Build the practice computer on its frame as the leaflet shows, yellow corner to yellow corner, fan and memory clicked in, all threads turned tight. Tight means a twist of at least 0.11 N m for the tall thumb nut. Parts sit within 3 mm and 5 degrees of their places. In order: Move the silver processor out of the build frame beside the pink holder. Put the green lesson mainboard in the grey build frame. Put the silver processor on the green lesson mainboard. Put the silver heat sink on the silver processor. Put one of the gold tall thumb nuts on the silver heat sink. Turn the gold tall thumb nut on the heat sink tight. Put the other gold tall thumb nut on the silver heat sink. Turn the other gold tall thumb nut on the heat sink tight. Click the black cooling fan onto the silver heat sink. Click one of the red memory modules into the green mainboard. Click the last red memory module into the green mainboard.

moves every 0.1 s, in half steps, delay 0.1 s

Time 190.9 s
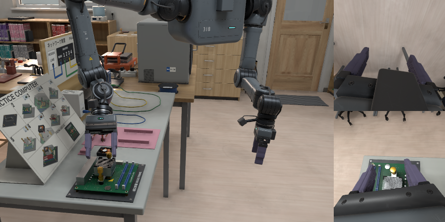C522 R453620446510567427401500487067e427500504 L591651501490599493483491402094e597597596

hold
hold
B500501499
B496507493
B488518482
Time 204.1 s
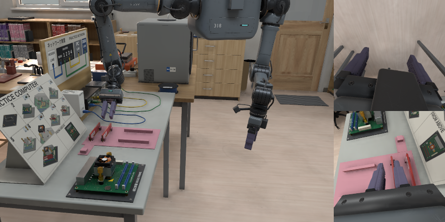C522 R438626541492563423400500510023e432513576 L592651529488599496459491409094e621597619

R495504531
R498504514
hold
hold
hold
R501512492
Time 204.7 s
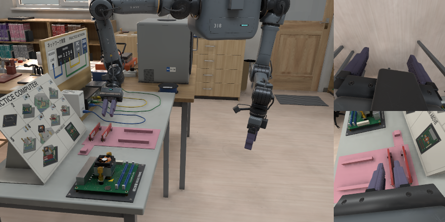C522 R437626545492563422400500510023e432515577 L592651529488599496459491409094e621597619

R501524482
R501532474
R500538473
R498538474
R499534478502502499500
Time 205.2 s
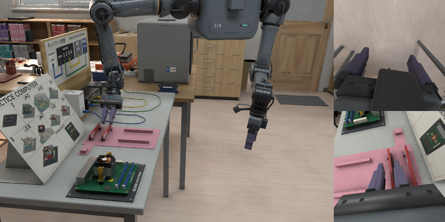C522 R437635538492562422400500510023e432521578 L592651529488599496459491409094e621597619

R500526483
R499518486
R498510494
R500504500
hold
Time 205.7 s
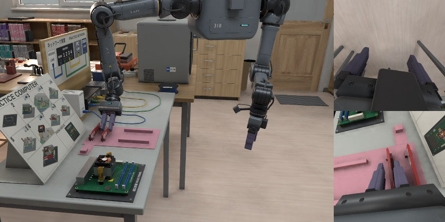C522 R437640535492563423401500511023e432524578 L592651529488599496459491409094e621597619

R500500500500500500476
hold
hold
hold
hold
hold
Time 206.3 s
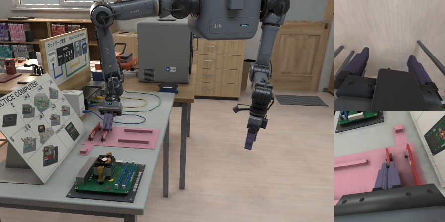C522 R437640535492563423401500511004e432524578 L592651529488599496459491409094e621597619

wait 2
R502482499
R502462493
R510454473
R518456447
R526460424
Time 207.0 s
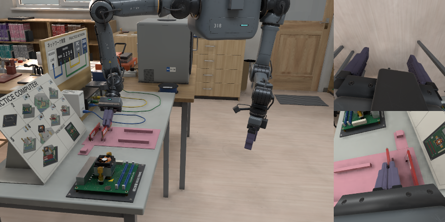C522 R439632531492563423401500511004e432515576 L592651529488599496459491409094e621597619

R532466412500498500500
R533470406
R533470406
R533472406
R535476405
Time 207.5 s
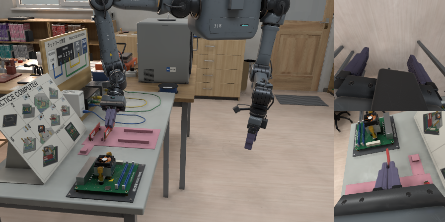C522 R448622504492563422400500510004e433507573 L592651529488599496459491409094e621597619

R534478404
R534480404
R534482404
R535484405
R535488405
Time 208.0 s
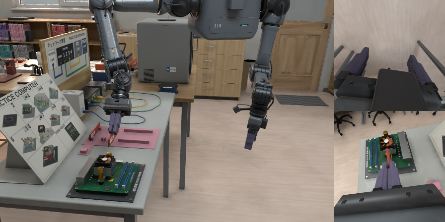C522 R457618480492563422400500510004e433515572 L592651529488599496459491409094e621597619

R535492402
R533508406
R530526416
R523546444e530574470
R513556471e528558477
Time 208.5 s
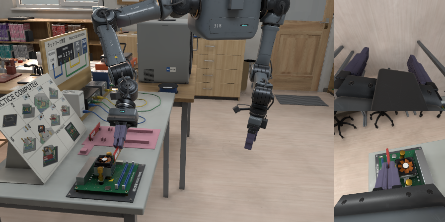C522 R465620455493563423400500510004e439537565 L592651529488599496459491409094e621597619

R505548489
R500536500
R497520502
hold
hold
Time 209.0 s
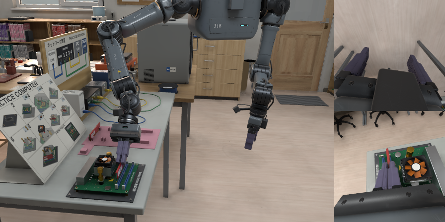C522 R466630452492563423400500510004e442543564 L592651529488599496459491409094e621597619

hold
R500502500
R500504500500498500500
R500506500
R500508500
R500508500
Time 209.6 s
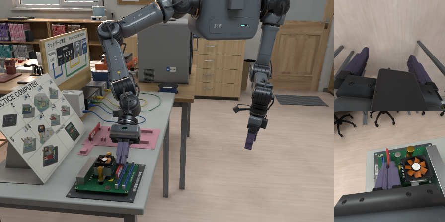C522 R466631452493563423400500509004e443544563 L592651529488599496459491409094e621597619

R500508500
R500508500
R500508500
R500508500
hold
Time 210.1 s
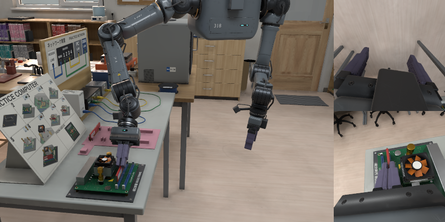C522 R466633452493563422400500509004e443545563 L592651529488599496459491409094e621597619

hold
R500508500
R503510500
R503514500
R501516502
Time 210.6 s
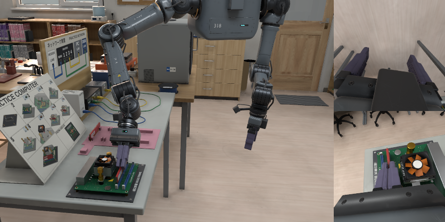C522 R466634452493563422400500509004e444546563 L592651529488599496459491409094e621597619

R501520502
R502526503503500500500
R502530506
R502534506
R502536506
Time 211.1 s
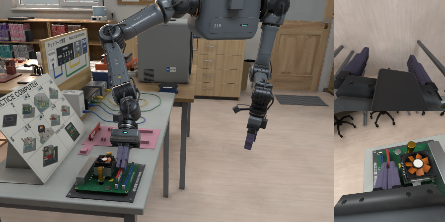C522 R466636452493562422400501510005e444547563 L591651528488599496459491409094e621597619

R502526506
R502518506
R501508504
hold
R502506503
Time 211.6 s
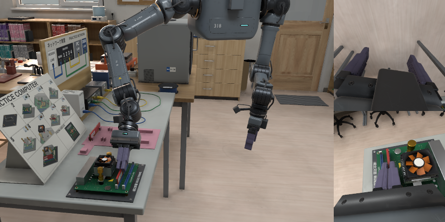C522 R466636452493562422400500510004e444547563 L592651528488599496459491409094e621597619

hold
hold
R501502502503500500500
R501498502500500500500
R501496502
hold
hold
R500500500
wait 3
R500500500500500500510
R500500500500500500508
hold
hold
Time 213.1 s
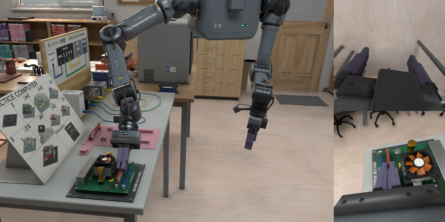C522 R466636452493562422400500510010e445547563 L592651529488599496459491409094e621597619

hold
hold
R500494503
R500476507
R496460518
R489448535
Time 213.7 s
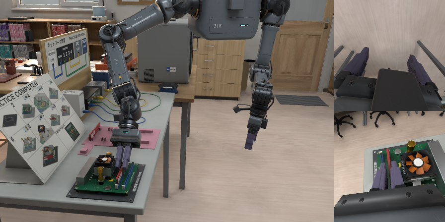C522 R467632454493562422400500510012e442543565 L592651529488599496459491409094e621597619

R478452558
R465468578
R457484591
R455492597
R455494597
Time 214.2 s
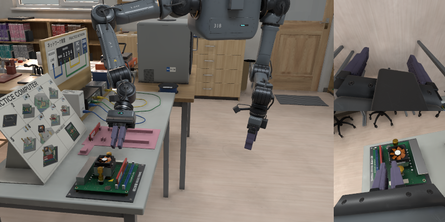C522 R458623473492562422400500510012e434520572 L592651529488599496459491409094e621597619

R455496595501500502500
R453498596501500502511
R453500596
R453500596
R453504596
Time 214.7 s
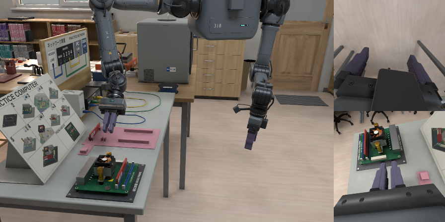C522 R444622503492562422400500510012e433506573 L592651529488599496459491409094e621597619

R453506596500500500500
R455508597
R453510596
R455514595500500500500
R457514591
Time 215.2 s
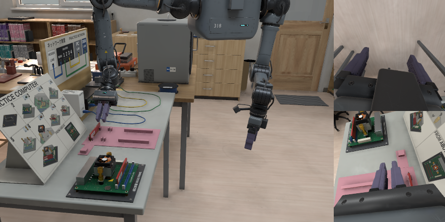C522 R433623527492563423400500510023e433507574 L592651529488599496459491409094e621597619

R463512582
R471510566
R479508545500500500500
R486506528
R492502513
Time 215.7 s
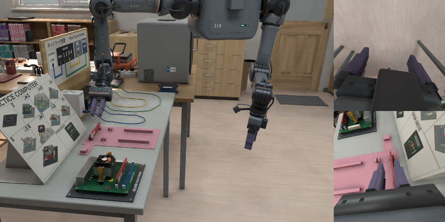C522 R425626545493563423400500510023e432513576 L592651529488599496459491409094e621597619

hold
hold
R501512492
R501526482
R501536474
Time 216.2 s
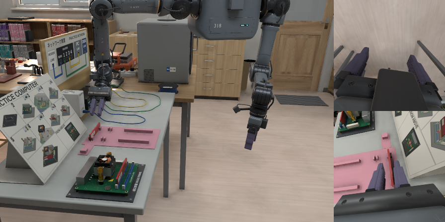C522 R424629544492563423400500510023e432515577 L592651529488599496459491409094e621597619

R500540473500502500500
R498538474
R499534478
R499528481
R501520487
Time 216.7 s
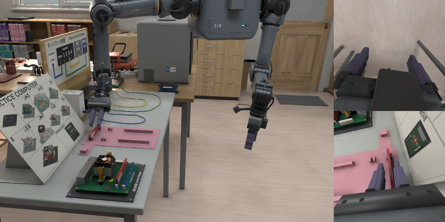C522 R424639537492563423401500510023e432523579 L592651529488599496459491409094e621597619

R500508493
R499502498
hold
R500500500501500502476
hold
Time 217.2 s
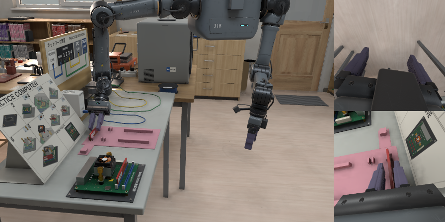C522 R424640537492563423401500511023e432523579 L592651529488599496459491409094e621597619

hold
hold
hold
hold
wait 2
R500482500
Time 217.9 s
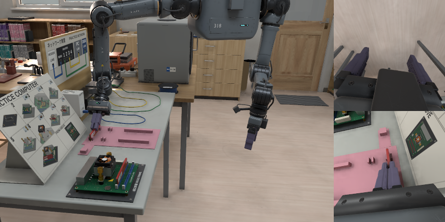C522 R424640537491563423401499511004e432523579 L592651529488599496459491409094e621597619

R504464495
R514456475
R525458452
R537462431
R546468420
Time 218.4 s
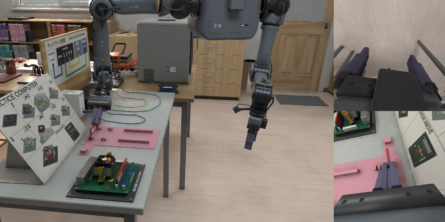C522 R429629527491563423401499511004e432512575 L592651529488599496459491409094e621597619

R549472415
R549474415
R548474413
R548476413
R550478412
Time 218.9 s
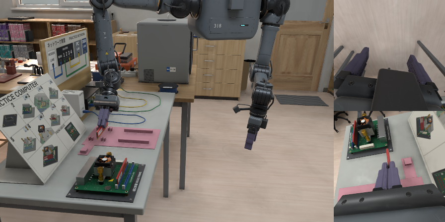C522 R443622503491563423401499511004e433506573 L592651529488599496459491409094e621597619

R551480413
R551482413
R550484412499498498500
R550486412
R550488412502500499500
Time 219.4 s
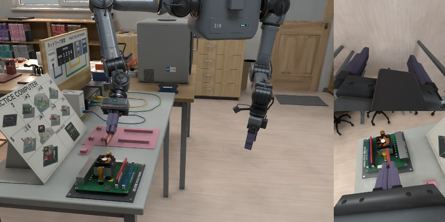C522 R456618478492563422400500510004e433514572 L592651529488599496459491409094e621597619

R550490412
R550494412500500500500
R549510417
R543528427e534586465
R531546450
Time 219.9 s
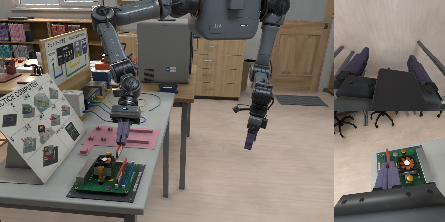C522 R468618457493563423400500510004e439536566 L592651529488599496459491409094e621597619

R517554473
R504550492
R500534500
R498516501
hold
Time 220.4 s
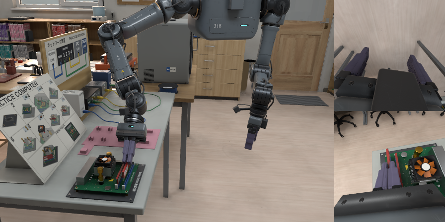C522 R472630452492563423400500510004e444545563 L592651529488599496459491409094e621597619

R500500500
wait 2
R500502500
R501506502
R501508502
R501510502
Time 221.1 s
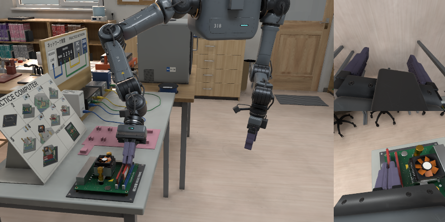C522 R472631452492563423400500510004e444546563 L592651529488599496459491409094e621597619

R500510500
R500508500
R500508500
R500510500
hold
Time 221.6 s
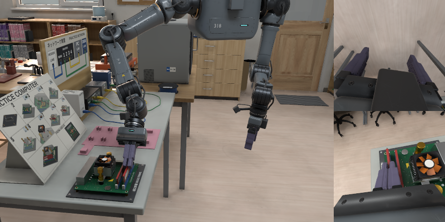C522 R472633452492563423400500510004e445548563 L592651529488599496459491409094e621597619

hold
hold
R500510500
R500516500
R500518503
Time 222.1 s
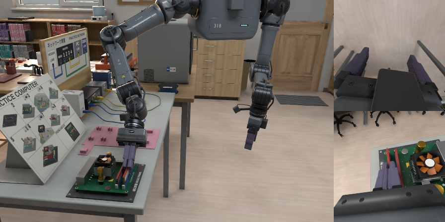C522 R472634452492563422400500510004e445548562 L592651529488599496459491409094e621597619

R500518503
R500522503
R501528504
R502532506
R500536507
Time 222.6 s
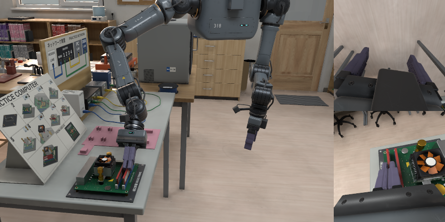C522 R472635452492561421401501510004e446549563 L591651528488599496459491409094e621597619

hold
R500526507
R502516506
R501508504
R501506504
hold
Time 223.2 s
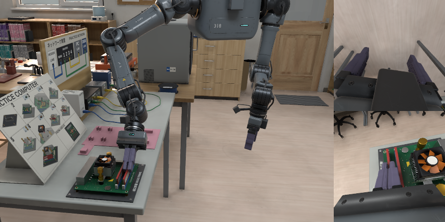C522 R472636452492562422400500510004e446550563 L592651528488599496459491409094e621597619

hold
R500502503503500500500
R501498502500500500500
hold
R500496500
hold
hold
R500500500
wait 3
R500500500500500500510
R500500500500500500508
hold
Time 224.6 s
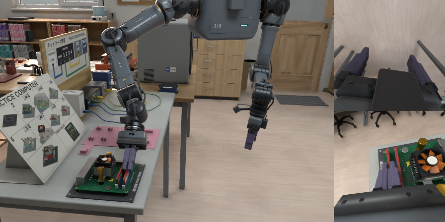C522 R472636452492562422401500510004e446550563 L592651529488599496459491409094e621597619

hold
hold
hold
R500494503
R500478510
